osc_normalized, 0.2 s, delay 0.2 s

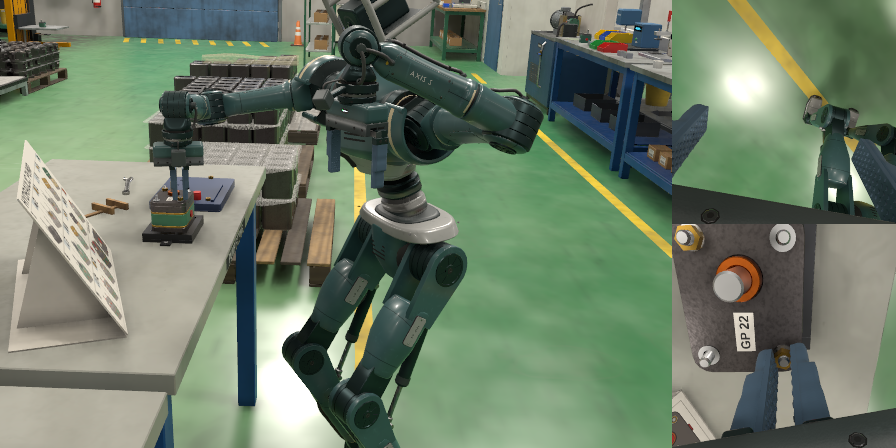R 478 -135 110, 0 0 -100, -96 29 0, 12. L 351 438 294, 0 1 -100, 12 -99 -1, 110. Base. Camera 970 1476 623, -46 -82 -33, -88 48 3

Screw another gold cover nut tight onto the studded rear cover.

[0.000, 0.000, 0.000, 0.000, 0.000, 0.000, 0.51, 0.000, 0.000, 0.000, 0.000, 0.000, 0.000, -1.00, 0.000, 0.000, 0.000]
